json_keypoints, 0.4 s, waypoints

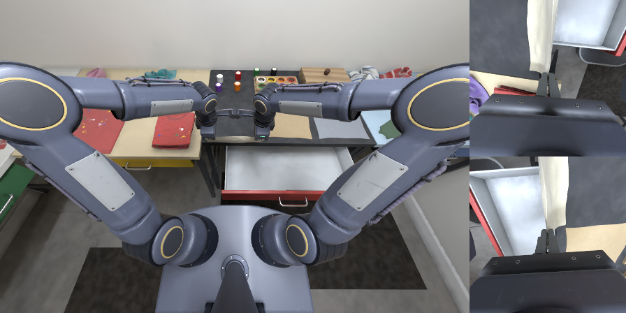R 433 -85 903, 15 0 -99, 99 -1 15, 2. L 435 102 904, 15 0 -99, -99 1 -15, 2. Base. Head 0 60. Camera 39 14 1426, 50 -1 -87, 0 -100 1
{"right": {"points": [415.2, -84.5, 1022.0, 421.9, -84.9, 901.6, 443.9, -85.0, 904.9]}, "left": {"points": [417.0, 102.3, 1022.2, 423.8, 102.1, 901.9, 445.5, 102.0, 905.2]}, "base": [0.0, 0.0, 0.000], "head": [0.001, 1.048]}

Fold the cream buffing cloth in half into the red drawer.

{"right": {"points": [416.1, -120.7, 1031.7, 413.3, -121.3, 911.0, 438.6, -121.4, 913.1]}, "left": {"points": [416.7, 65.2, 1031.9, 417.5, 65.6, 911.5, 437.4, 65.5, 913.3]}, "base": [0.0, -0.2, 0.000]}
